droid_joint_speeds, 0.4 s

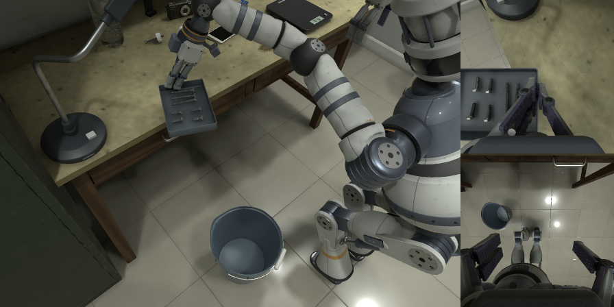R joints 162 27 102 97 130 112 -99, 336 -90 939, 0 0 -100, 0 -100 0, 120. L joints 141 -17 -95 56 71 -84 24, 593 395 841, 18 38 -91, 91 -41 1, 2. Torso joints 254. Camera -13 736 1443, 43 -41 -81, -65 -76 4

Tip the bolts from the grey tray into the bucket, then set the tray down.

[0.00, 0.00, 0.00, 0.00, 0.00, 0.00, 0.00, 0.00, -0.02, 0.13, -0.07, 0.12, -0.18, -0.07, 0.39, 1.00, 0.000]
